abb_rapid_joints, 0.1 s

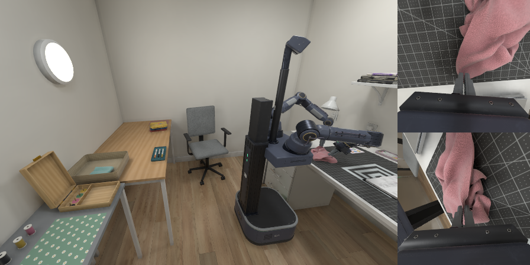R joints 21 87 53 65 -51 86 -26, 474 -54 796, -53 28 -80, 71 -37 -60, 4. L joints 10 67 29 83 -62 55 -50, 537 104 802, 0 0 -100, -99 17 0, 3. Torso joints 549. Base. Camera -722 -1027 1490, 10 92 -39, 99 -12 -3
T_ROB_R: MoveAbsJ [21.1,87.0,52.9,64.6,-51.3,85.6,-25.6], vmax, fine, tool0;
T_ROB_R: g_MoveTo 4.1;
T_ROB_L: MoveAbsJ [10.4,67.2,29.2,82.6,-62.4,55.1,-50.0], vmax, fine, tool0;
T_ROB_L: g_MoveTo 3.1;
Set_torso [548.9];
Set_base [0.0,0.0,0.0];

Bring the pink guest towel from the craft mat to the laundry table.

T_ROB_R: MoveAbsJ [20.4,83.7,53.3,68.0,-52.9,84.9,-24.1], vmax, fine, tool0;
T_ROB_R: g_MoveTo 0.0;
T_ROB_L: MoveAbsJ [10.4,67.4,29.1,82.5,-62.5,55.1,-50.0], vmax, fine, tool0;
T_ROB_L: g_MoveTo 0.0;
Set_torso [550.2];
Set_base [0.2,0.0,0.0];
